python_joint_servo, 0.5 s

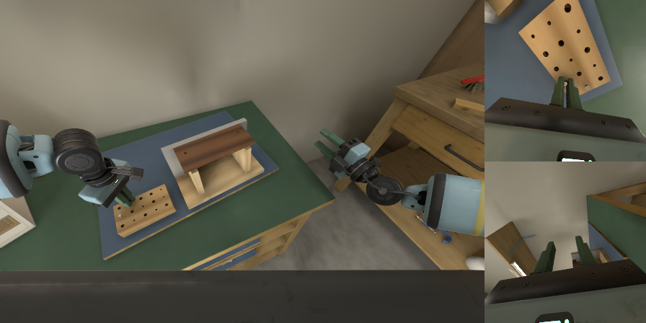R joints 91 66 -108 112 -69 -35 53, 560 -246 151, 87 49 1, 1 0 -100, 40. L joints 123 64 -124 119 85 -69 -50, 398 328 61, 0 0 -100, -97 24 0, 6. Torso joints 468. Base. Head 0 50. Camera 150 0 532, 64 0 -77, 0 -100 0
right.servo_j([1.593, 1.148, -1.877, 1.952, -1.205, -0.619, 0.929])
right.gripper.move(0.040)
left.servo_j([2.152, 1.120, -2.171, 2.085, 1.483, -1.199, -0.865])
left.gripper.move(0.006)
torso.move(0.468)
base.move(0.000, 0.000, 0.000)
head.move(-0.001, 0.873)

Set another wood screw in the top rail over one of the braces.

right.servo_j([1.593, 1.148, -1.877, 1.951, -1.206, -0.619, 0.930])
left.servo_j([2.233, 1.141, -2.105, 2.110, 1.574, -1.310, -0.899])
left.gripper.move(0.004)
